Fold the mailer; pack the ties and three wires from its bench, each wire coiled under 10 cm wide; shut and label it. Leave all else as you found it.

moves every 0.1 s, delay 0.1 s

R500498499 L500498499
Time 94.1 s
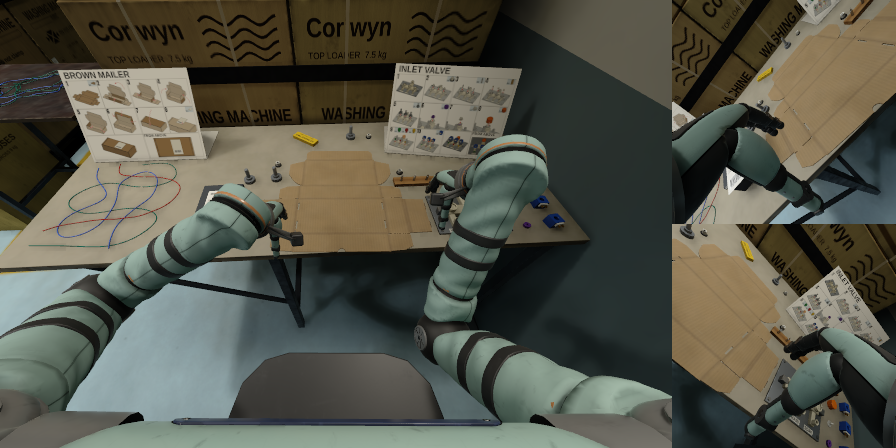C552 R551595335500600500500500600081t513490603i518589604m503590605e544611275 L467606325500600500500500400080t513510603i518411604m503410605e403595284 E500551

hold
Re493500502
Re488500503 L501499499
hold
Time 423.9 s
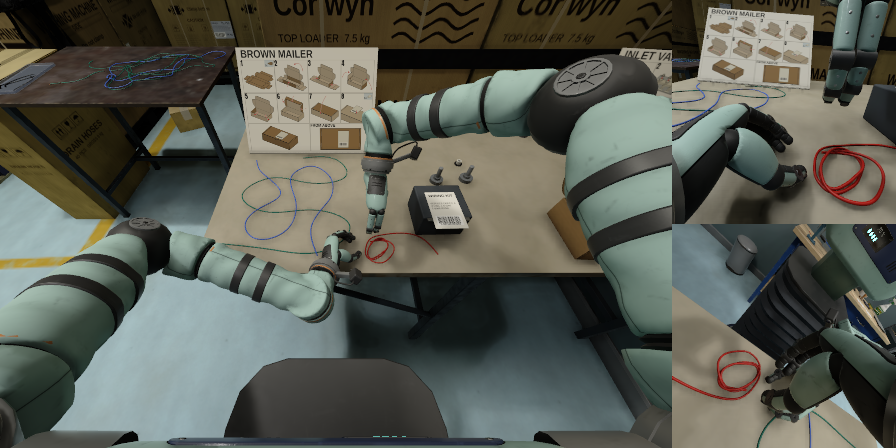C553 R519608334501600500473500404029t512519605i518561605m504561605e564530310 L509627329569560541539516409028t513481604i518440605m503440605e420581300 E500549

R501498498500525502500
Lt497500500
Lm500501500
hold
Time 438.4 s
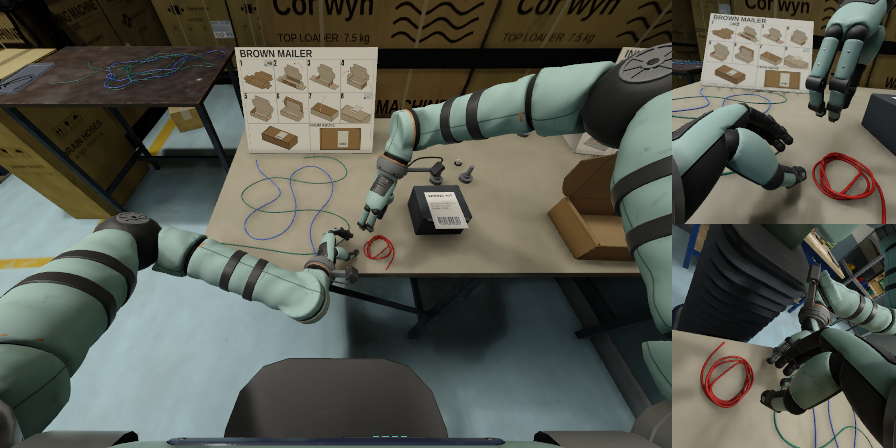C553 R519608334500600500436500423030t512518604i518560606m503561605e573526307 L506620327569560540538516409029t511481605i518440605m503439606e417578300 E500549

hold
hold
hold
L500498499
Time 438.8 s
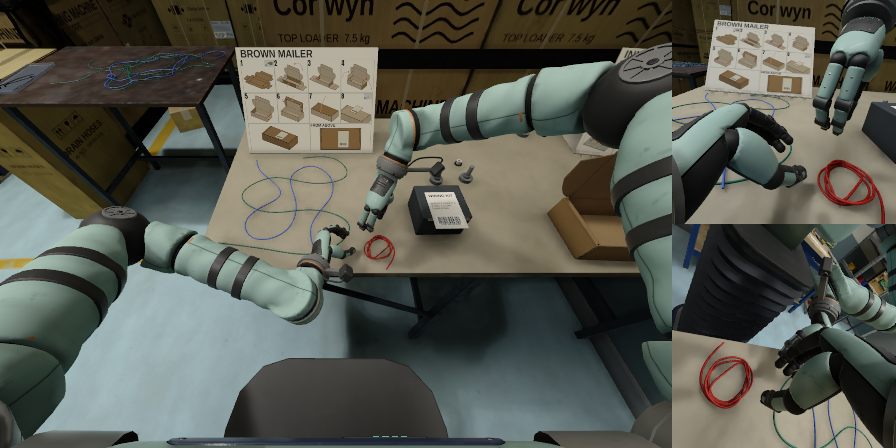C553 R520608334500600500436500423030t512518604i518560606m503561605e573526308 L505617326569560540538516409028t512481605i518440605m503440605e415575300 E500549

hold
Lt501503501i500496501m500503498
Lt500512502i498486502m501514489
Lt500522500i496480500m501522474
Lt500525498i495476497m502519466
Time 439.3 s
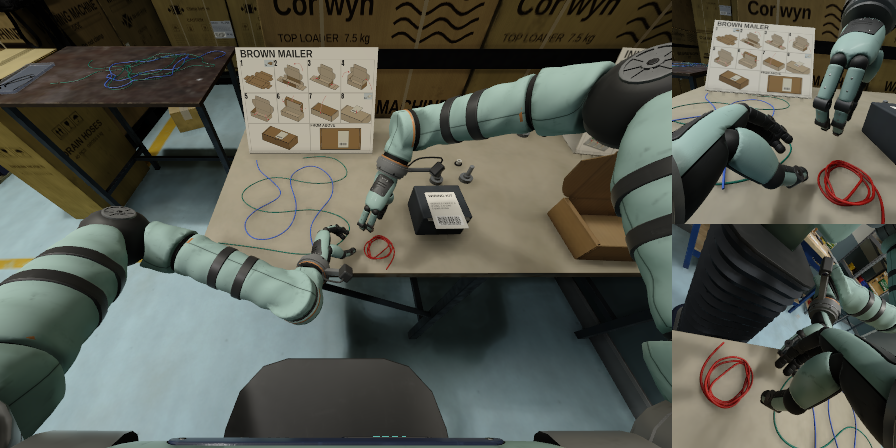C553 R520608334500600500436500423030t512518604i518560606m503561605e573526308 L504617326569560540538516409032t512485606i517435607m503445602e415575300 E500549

Lt501519497i497483497m501509473
Lm501501484
Lm500500492
Lm500500495
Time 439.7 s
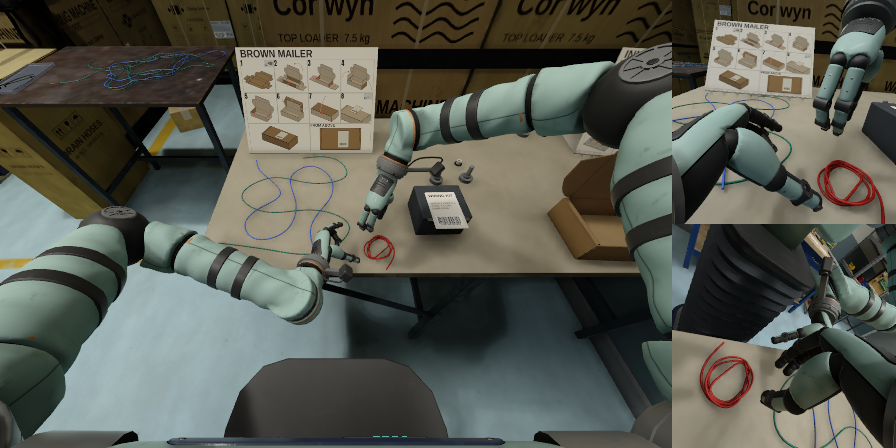C553 R520608334500600500436500423030t512518604i518560606m503561605e573526308 L504617326569560540538516409059t513509604i513411604m505463567e414575300 E500549

hold
Rt500497501i500504501m500496498
Rt500489501i498514501m501486489
Rt500479500i496520500m501477474
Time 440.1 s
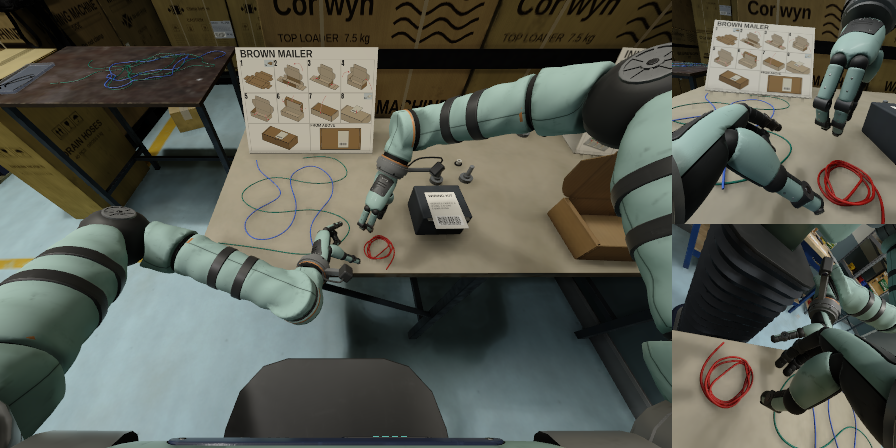C553 R520608334500600500436500423032t512516605i518563606m503559604e573526308 L504617326569560540538516409060t513510603i513411604m505463563e414575300 E500549

Rt501476498i496523497m502480466
Rt501481498i497516497m501489471
Rm501498485
Rm500499494
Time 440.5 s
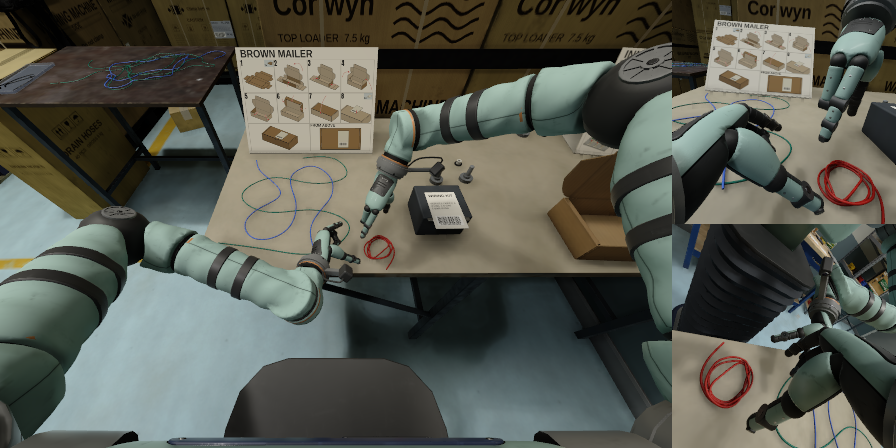C553 R520608334500600500436500423057t513492604i513587604m505536568e573526308 L504617326569560540538516409060t513510603i513411604m505463562e414575300 E500549

Rm500500496
hold
hold
hold
Rt500507501i500493501 L495497501502508506500t500494501i500502501
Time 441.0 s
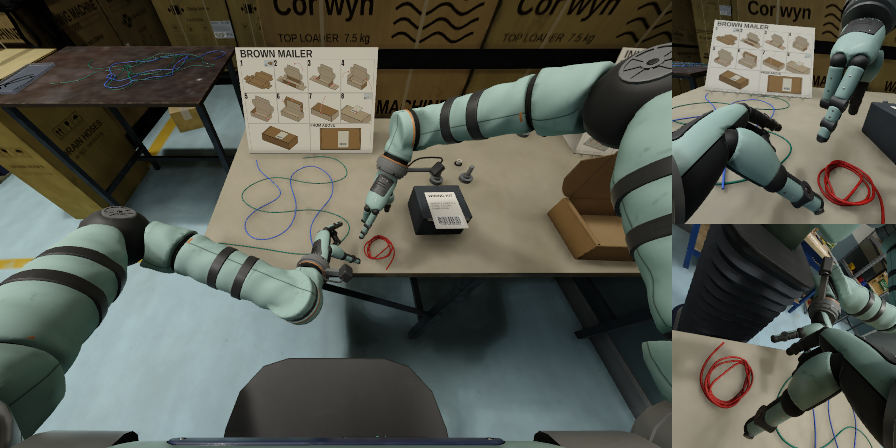C553 R520608334500600500436500423060t513490603i513589604m505536563e573526308 L504617326569560540538516409060t513510603i513411604m505463562e414575300 E500549

Rt500510499i500487495 L490495503503517511500t500490499i500508501e479473502
Rt500513494i500484490 L487494503504520512500t500487494i500511497e476467501
Rt500513488i500488487 L486494503504520513500t500487488i500512492
Rt499511488i500490491 L487494503504520513500t500489488i500509489
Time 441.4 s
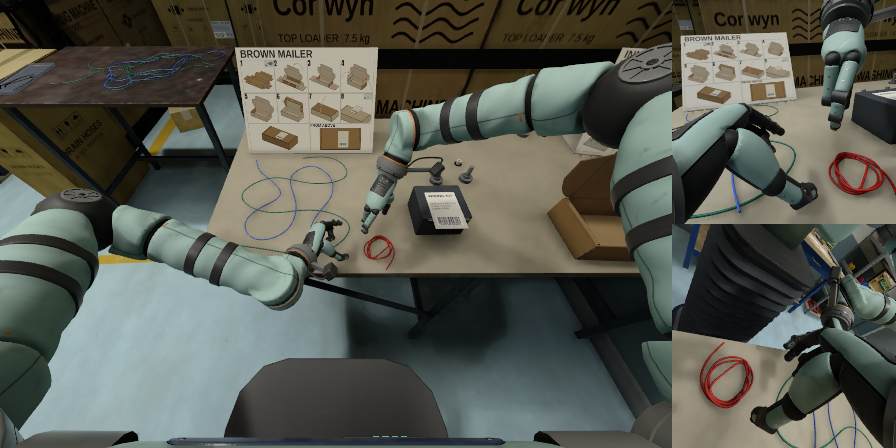C553 R520609334500600500436500423040t513502601i513572598m505536563e573526308 L500616327567569527513525404043t513498601i513422605m505463562e408566301 E500549

R500499499500502500500t500511492i501490496 L488494504504520513500t500489491i500508488
R501500499500513500500t500510496i500495499 L489494504503520513500t500489496i500510493
R501502498500525500500t500504498i500497499m500500499 L489493503503520513500t501491498i501510496
R501502498500530500500t500501499i500498500 L489493503504521513500i501509499e497461500
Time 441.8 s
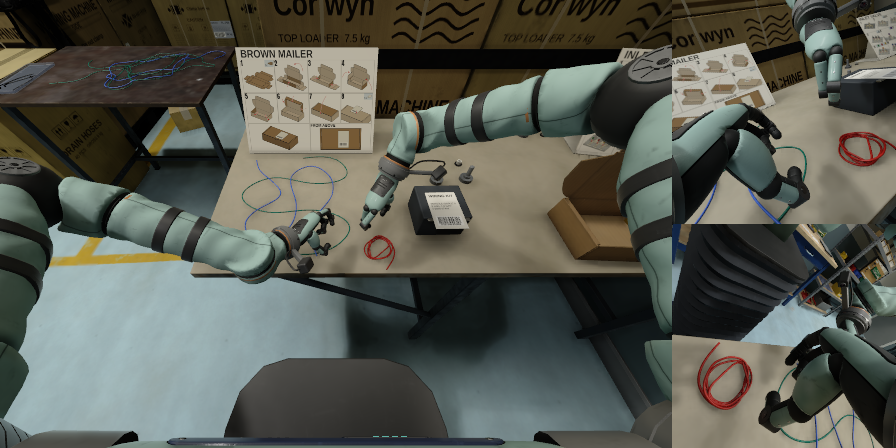C553 R520609334500600500426500433022t513515591i513563592m505536563e575526307 L495614328558580512479530407023t513485591i513434592m505463562e401552300 E500549

R501502498501531500500t500502500 L489494503504521513500i501505500e507456503
R501502499501531500500 L489494503504520513500t500501500i501505500e511456503
R500502499500531501500t500501500i500499500 L490493503503520513500t499501500i500503500e514462502
R500503498500531501500t501506498i501492497m500500499 L489494504503520514500t500499500e513466501
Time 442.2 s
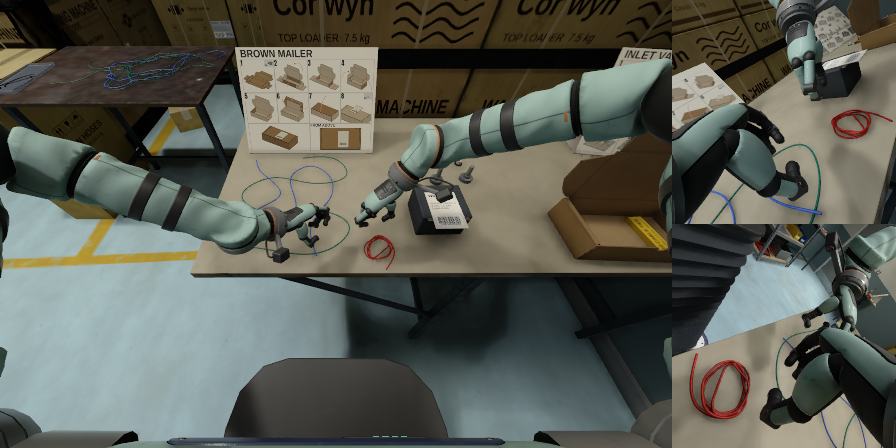C553 R520611334501600500403501474019t513517591i514561592m505536562e583523304 L489612329544590502446528421016t514481590i514442592m505463562e401534300 E500549

R500502498501531500500t501501500i500499500m500501500 L489495504504520514500t500497500e514472500
R500502499501531500500i500501500 L490495503504520513500t500499500i500502500e513476500
R499502499501531501500m500500501 L490495504504519513500t500495499i501506498m500500498
R499502499501530500500 L491495506504519513500t500499500i500501500m500501500
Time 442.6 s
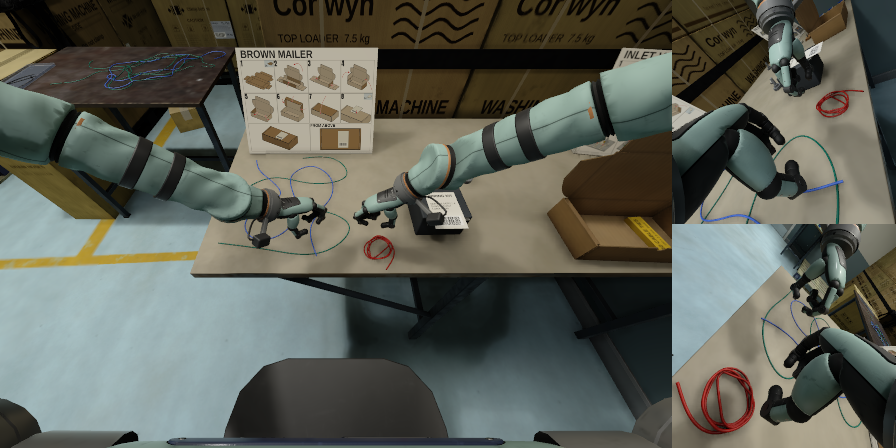C553 R520613334500600500402500521017t514519590i514559591m505537562e584517301 L484611331525597497420519443014t514480590i514444591m505463562e406522300 E500549

R500502499500530500500 L493496508504520513500t500499500i500499500
R500502499500531500500 L496499509504520514500m500500501
R500502500501529500500 L499501510503519513500
R500501500501517499500 L501500506502511507500
